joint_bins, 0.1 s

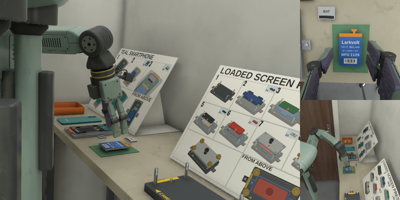R joints -19 107 66 135 76 85 -54, 440 -304 73, 15 -26 -96, -92 -40 -4, 60. Torso joints 571. Base. Camera -461 -249 333, 97 -16 -19, -15 -99 8

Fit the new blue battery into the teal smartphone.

132 127 134 122 123 130 131 127 128 128 128 128
